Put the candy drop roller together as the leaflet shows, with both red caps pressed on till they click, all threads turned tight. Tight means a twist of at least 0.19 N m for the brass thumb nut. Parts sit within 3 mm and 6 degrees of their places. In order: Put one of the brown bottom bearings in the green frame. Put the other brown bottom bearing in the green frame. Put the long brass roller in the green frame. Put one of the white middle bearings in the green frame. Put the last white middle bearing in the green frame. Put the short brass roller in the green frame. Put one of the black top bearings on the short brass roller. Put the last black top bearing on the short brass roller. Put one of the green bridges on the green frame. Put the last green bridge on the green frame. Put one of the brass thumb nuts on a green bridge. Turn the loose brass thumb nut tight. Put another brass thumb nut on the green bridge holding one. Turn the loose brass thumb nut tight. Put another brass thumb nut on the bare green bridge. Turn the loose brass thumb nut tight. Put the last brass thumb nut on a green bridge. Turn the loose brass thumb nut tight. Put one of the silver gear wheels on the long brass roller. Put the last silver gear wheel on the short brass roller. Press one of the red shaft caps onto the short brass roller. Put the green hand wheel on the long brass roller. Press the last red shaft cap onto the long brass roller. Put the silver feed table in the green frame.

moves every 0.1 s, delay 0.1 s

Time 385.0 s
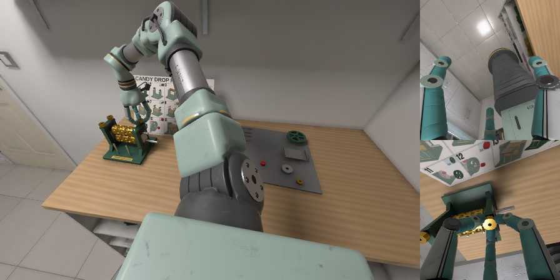C542 R423604398500600500537499407019t500483645i515509645m485510645e478517362 L394537245500600500518500598142t500582647i571459647m429459647e415497180 E420542

R501497499500580500500
R501497499500581499500
R501497499500580499500
R501497499500580499500
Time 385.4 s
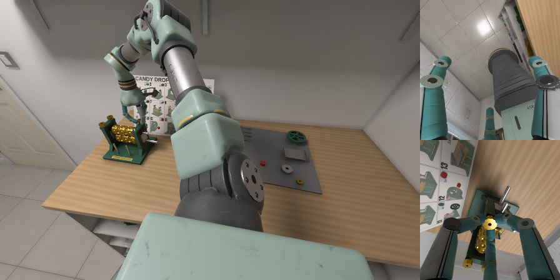C542 R423604398500600499461499408019t500483645i515509645m486510645e475515361 L394537245500600500518500598142t500582647i571459647m429459647e415497180 E420542

R501497499500580500500
R502497499500580500500
R502497499500580500500
R502497499500580500500
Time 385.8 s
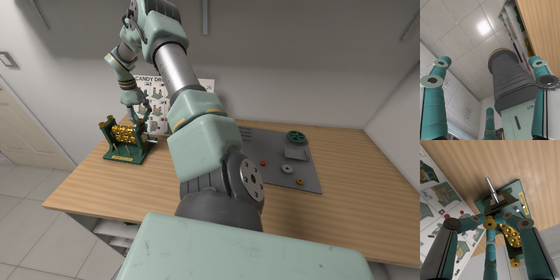C542 R423604398500600499404500472019t500482645i515509645m486510645e471512357 L394537245500600500518500598142t500582647i571459647m429459647e415497180 E420542

R502497498500580500500i484491491m514487491e482497489
R502497498500580500500
R501497498500567500500
R501497499500544500500
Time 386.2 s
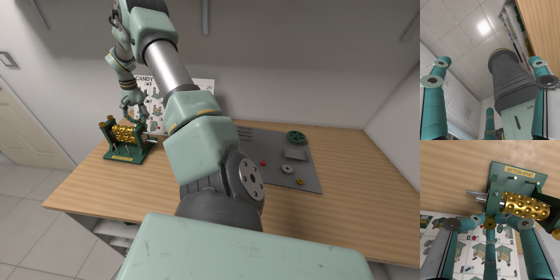C542 R423604398499600499418500557019t500482645i515509645m486510645e466510353 L394537245500600500518500598142t500582647i571459647m429459647e416497180 E420542

hold
Rt500509496i490494495m509491494
hold
hold
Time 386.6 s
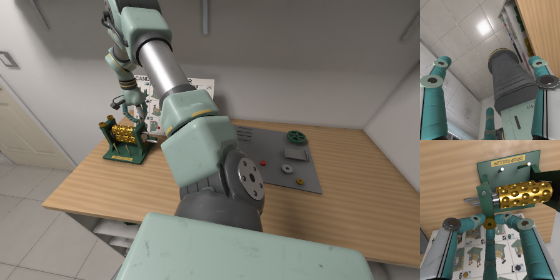C542 R423604398499600499436500577019t500482646i515509645m485509645e463509351 L394537245500600500518500598142t500582647i571459647m429459647e416497180 E420542

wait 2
R502497498500499500500t500505498i495497498m505495498
R502497498500498500500t500501500i499500500m501500500
R502498498500497500500t500499500i501501500m499501500
R502498498500493500500t500497500i502501500m498501500
R501498498500473500500i502501499m497501499
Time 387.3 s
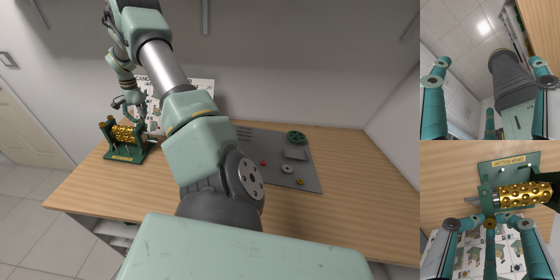C542 R423604398499600499435500576023t500480646i517510646m484510646e464509351 L394537245500600500518500598142t500582647i571459647m429459647e416497180 E420542

R501498498500450500500t500498500
R501498498500431500500
R502499499500423501500t500499500i502501501m498501501
R501499499500421501500t500498500i502501501m498501501
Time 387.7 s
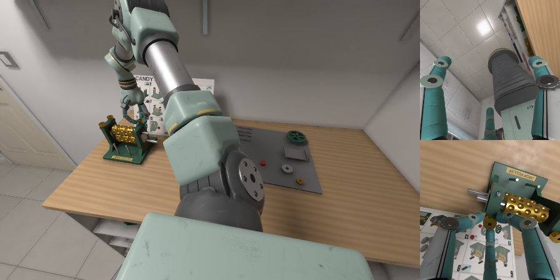C542 R423604398500600498405500532027t500478646i518511645m482511645e466510354 L394537245500600500518500598142t500582647i571459647m429459647e415497180 E420542

R501498499501421501500i503501501
R501498498501420500500
R501498498501420500500m499500501
R501498498501420500500
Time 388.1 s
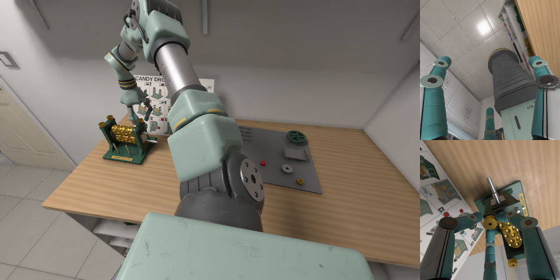C542 R423604398500600499421500438032t500476646i521512646m480512646e472513358 L394537245500600500518500598142t500582647i571459647m429459647e415497180 E420542

R501498499500420500500
R501498499500420501500
R502498498500420500500
R502498498500420501500
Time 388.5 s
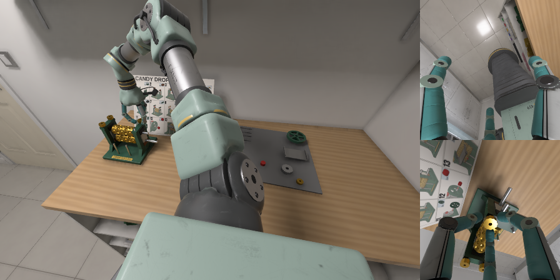C542 R423604398501600499487499401032t500476646i521512646m479512647e475515361 L394537245500600500518500598142t500582647i571459647m429459647e415497180 E420542

R502498498501420501500
R501498498501420501500
R501499498501420500500
R501498498500420500500
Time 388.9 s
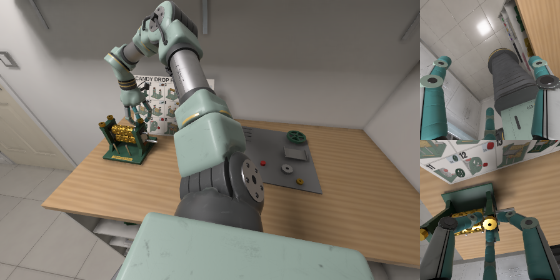C542 R423604398500600500577500436032t500476646i521512646m479512647e479518363 L394537245500600500518500598142t500582647i571459647m429459647e415497180 E420542

R501498499500420500500
R502498499500420500500
R502498499501420501500
R502499498500420501500
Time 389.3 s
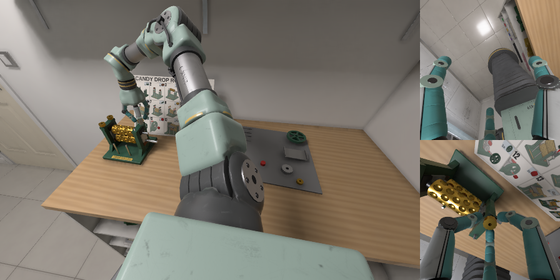C542 R423604398500600500600500508032t500476646i521512646m479512647e481519365 L394537245500600500518500598142t500582647i571459647m429459647e415497180 E420542

R501498498500420501500
R501498498500420500500
R501498499501420500500
R501498499501420500500
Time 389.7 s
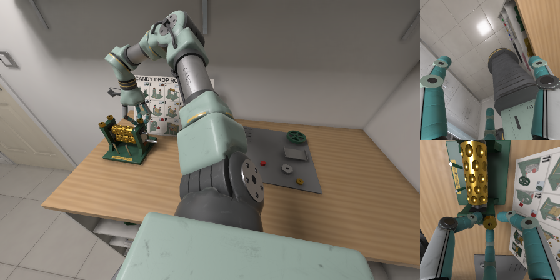C542 R423604398499600500547501588032t500476646i521512646m479512647e483522366 L394537245500600500518500598142t500582647i571459647m429459647e415497180 E420542

R501498498500424501500t500503501i497499501m504498500
R502498498500446501500t500511501i490495501m510495500
Rt500504499i495497498m506496498
R502498498500491500500t500503499i497498499m503498499
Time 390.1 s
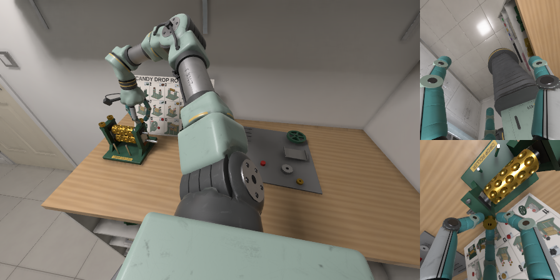C542 R423604398499600499484501599022t500481648i517510648m484510647e484523367 L394537245500600500518500598142t500582647i571459647m429459647e415497180 E420542

R501498499500504500500t500506497i493496496m507496496e496504501
R501498499500526499500t500513495i485491493m514492493e495504500
R501498499500550500500t500518492i479488488m521488488
R501498498500569500500t500518491i479488488m521487487
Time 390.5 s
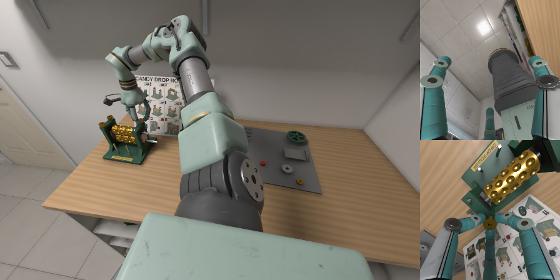C542 R423604398499600499493501600020t500482647i516508646m485509646e484523367 L394537245500600500518500598142t500582647i571459647m429459647e415497180 E420542

R501497498500577500500i479490488
R501497498500580500500t500517492
R501497499500580499500
R502497499500580499500
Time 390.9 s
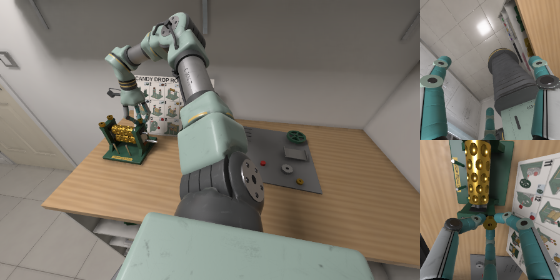C542 R423604398499600500569501572019t500483646i516508646m485509646e483522366 L394537245500600500518500598142t500582647i571459647m429459647e415497180 E420542

R502497498500580500500
R502498498500580500500
R501498498500581500500
R501497498500581500500
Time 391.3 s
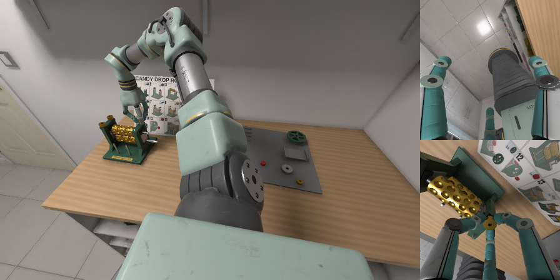C542 R423604398499600500600501492019t500483646i516508646m485509646e482520365 L394537245500600500518500598142t500582647i571459647m429459647e415497180 E420542

R501497498500581499500i478491488m520486487
R501497498500580499500e489497495
R501498498500580499500
R501498498500580500500
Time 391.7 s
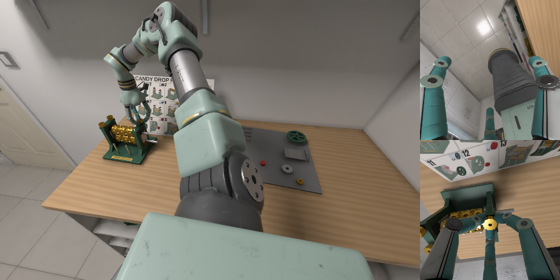C542 R423604398500600500556500417019t500483646i515508646m485509646e479517363 L394537245500600500518500598142t500582647i571459647m429459647e415497180 E420542

R501498498500580500500
R501497498500580500500
R501497499500580500500
R501497499500580500500
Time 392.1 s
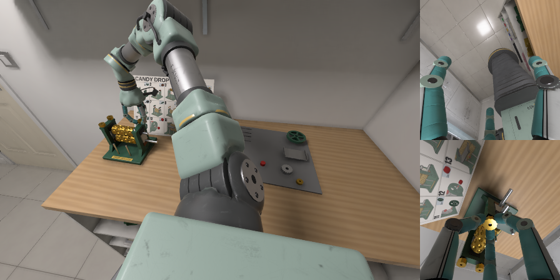C542 R423604398500600499471500404019t500483646i515509646m485509646e476516361 L394537245500600500518500598142t500582647i571459647m429459647e415497180 E420542

R501497499500580500500
R501497499500580500500
R501498499500580500500
R501498499500580500500
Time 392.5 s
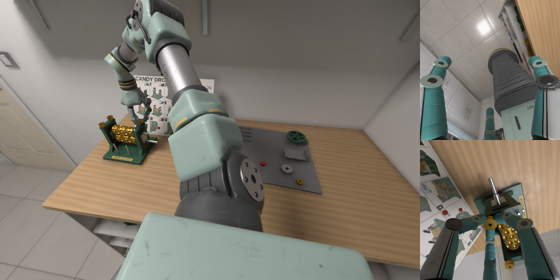C542 R423604398500600499408500462019t500483646i515509646m485509646e472513358 L394537245500600500518500598142t500582647i571459647m429459647e415497180 E420542

R501498499500580500500
R501497499500580500500
R501497499500576500500i478492488m520486487
R501497499500556500500
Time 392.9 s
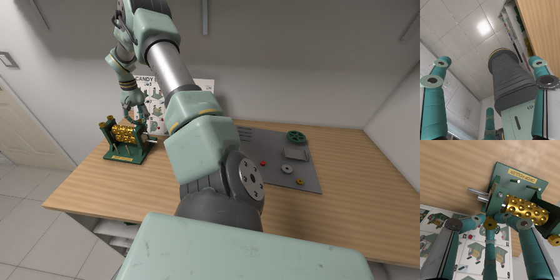C542 R423604398499600499412500548019t500483647i515508646m485509646e467511354 L394537245500600500518500598142t500582647i571459647m429459647e415497181 E420542

hold
hold
hold
hold
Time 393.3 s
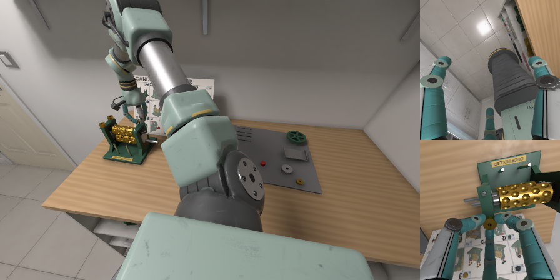C542 R423604398499600499436500577019t500483647i515509646m485508647e464509352 L394537246500600500518500598142t500582647i571459647m429459647e415497181 E420542

hold
Rt500509496i489495495m511493494
R501497499500498500500t500499500i499500500m501500500
R501497499500497500500t500498500i501501500m499501500
R502498499500492500500t500498500i502501500m498501500
R502498499500473500500t500497499i503502499m497502499
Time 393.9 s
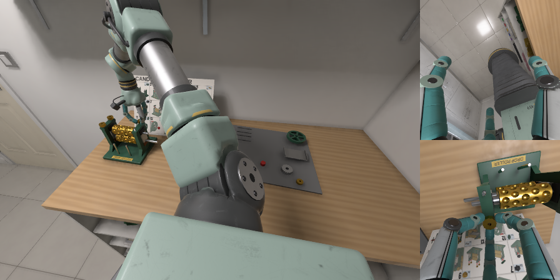C542 R423604398499600499435500576023t500480647i517510647m483509647e463509352 L394537246500600500518500598142t500582647i571459647m429459647e415497180 E420542

R502498499500450500500t500495499i505503499m496503499
R502498498500431500500i504502500m496502500e516510515
R501499498500423501500t500498500
R501499498500420501500
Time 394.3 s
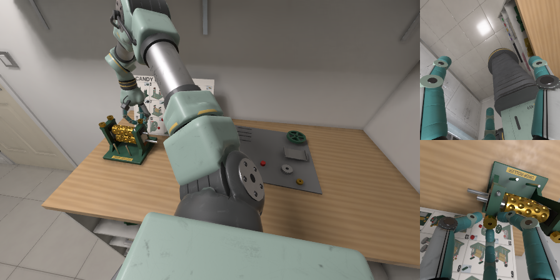C542 R423604398500600498406500533032t500475646i521512646m479512646e467510354 L394537245500600500518500598142t500582647i571459647m429459647e415497180 E420542

R501498499501420501500
R501498499501420501500
R501498498501420500500
R501499498500420500500
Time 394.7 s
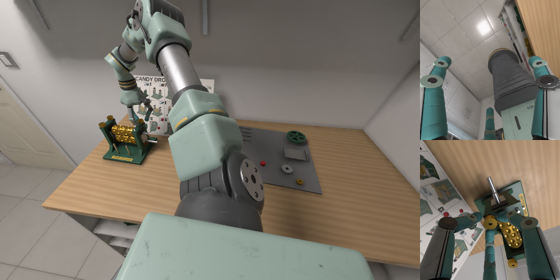C542 R423604398500600499415499447033t500476646i521512647m479512647e472513358 L394537245500600500518500598142t500582647i571459647m429459647e415497180 E420542

R501498498501420500500
R502498498500420500500
R501498498501420501500
R501498498500420500500
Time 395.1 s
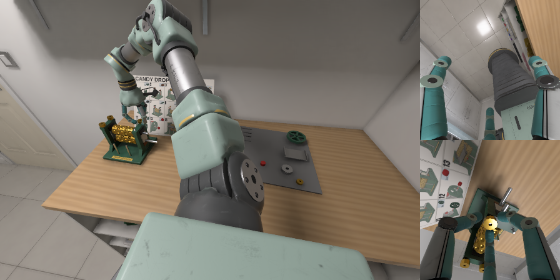C542 R423604398501600499487500401033t500476646i521512647m479512647e476516361 L394537245500600500518500598142t500582647i571459647m429459647e415497180 E420542

R501498498500420501500
R502498499500420500500
R502498499500420501500
R501498499501420501500
